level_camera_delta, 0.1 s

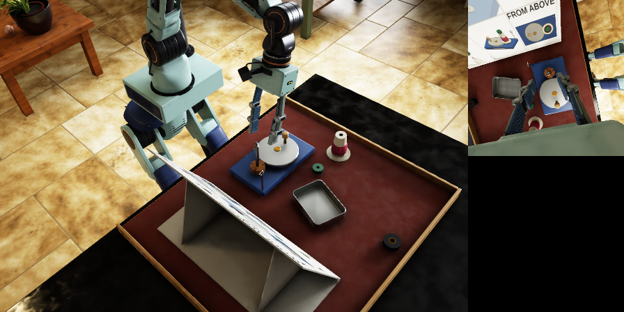R 17 759 784, -18 96 -20, -71 1 70, 53. Base. Camera 1853, -6 73 68, 100 8 0

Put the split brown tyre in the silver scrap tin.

R483498495498501502500 B500500500
